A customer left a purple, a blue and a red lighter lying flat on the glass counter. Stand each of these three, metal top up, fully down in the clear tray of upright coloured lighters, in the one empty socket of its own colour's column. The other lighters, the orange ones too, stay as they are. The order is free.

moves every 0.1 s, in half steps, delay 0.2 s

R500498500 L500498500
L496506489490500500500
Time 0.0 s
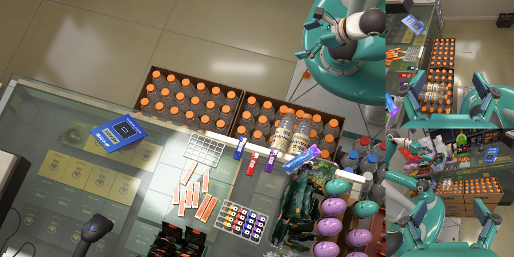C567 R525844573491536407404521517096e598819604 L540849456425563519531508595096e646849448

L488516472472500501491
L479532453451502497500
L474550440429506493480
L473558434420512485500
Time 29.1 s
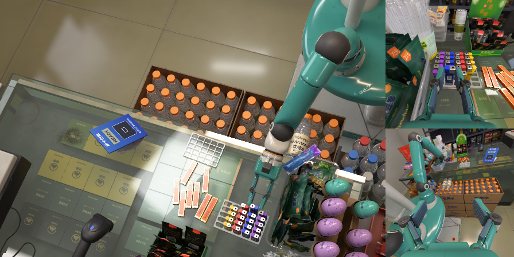C567 R525844573491536407404521517096e598819604 L501896347463538415409500540023e558824434

L500500502
L503504504
L503506504500500498500
L500508500
L500510500
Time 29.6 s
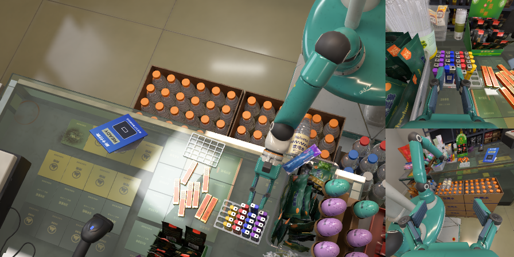C567 R525844574491536407404521517096e598819604 L501897348463538415408500540023e558824434

L500510500
L502508500
L500508500
L500508500
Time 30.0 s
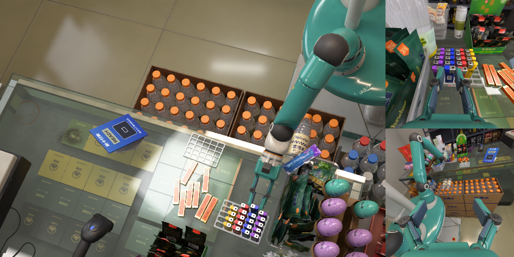C567 R525844573491536407404521517096e598819604 L501899348463538415408500540023e557825433

L500510500
L502506500
L502502500
hold
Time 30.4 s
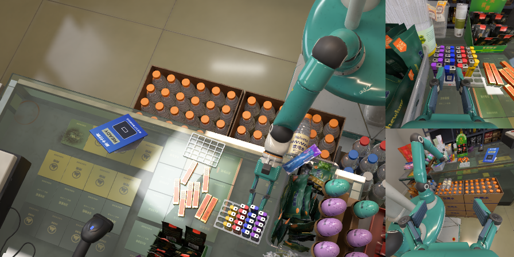C567 R525844573491536407404521517096e598819604 L501902348463538415408500540023e556826432

hold
L500498500500500500510
hold
hold
hold
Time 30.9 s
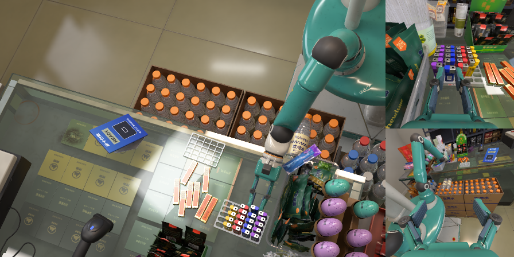C567 R525844573491536407404521517096e598819604 L501902348463538415408500540025e556826432

L505494507
L510486522
L518470541503498495514
L527452556510494488500
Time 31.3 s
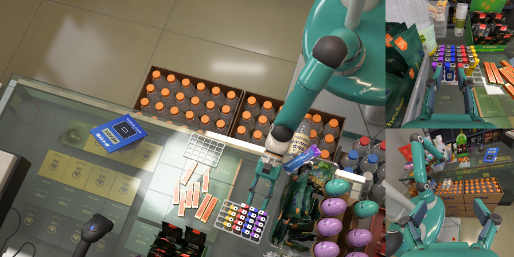C567 R525844573491536407404521517096e598819604 L502901350463538415408500540033e557825434

L529448554515492485535
L519458537520496486500
L510466522522500490500
L507466517523500493500
